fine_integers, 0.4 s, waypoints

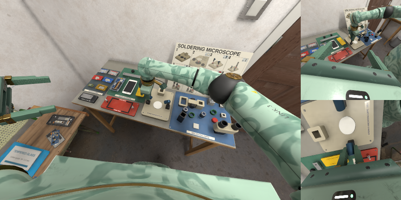R 501 55 852, 0 -2 -100, -98 18 -1, 20. L 301 331 1097, 60 -70 -38, -78 -62 -10, 110. Base. Camera 150 8 1329, 56 6 -82, 11 -99 0
50148,5545,85165,20112,-24026,242,1970,30091,33080,109658,20494,-10760,14420,11000,0,0,0

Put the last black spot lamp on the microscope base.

50188,5468,84315,20109,-24028,277,0,30076,33070,109672,20494,-10764,14422,11000,4,-1,-3
